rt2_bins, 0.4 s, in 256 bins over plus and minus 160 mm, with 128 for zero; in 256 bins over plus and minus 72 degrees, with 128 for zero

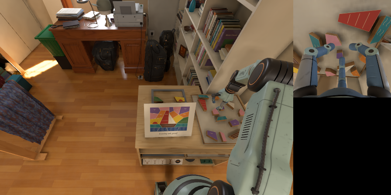R 526 -298 72, 0 1 -100, 92 -39 -1, 43, tips 0 -30 147, 25 14 146, -25 15 147. Base. Camera 43 209 798, 60 -1 -80, -1 -100 0

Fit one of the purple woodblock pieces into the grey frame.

0 125 94 120 128 127 124 177 128 128 128 128 128 128 128 128 128 128 128 128
